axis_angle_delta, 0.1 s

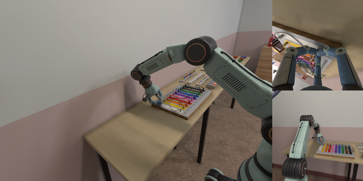R 504 -48 34, -33 -36 -88, 90 -40 -17, 3, tips 0 -11 133, 5 3 130, -10 6 133. Base. Camera 53 584 495, 66 -62 -42, -72 -69 -9

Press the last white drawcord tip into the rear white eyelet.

position: 0.0 0.0 0.0; gripper: 0.0; thumb: 0.0 0.7 -0.5; index: 0.0 -0.1 0.0; middle: 0.7 -0.7 -0.6
base: 0.0 0.0 0.0
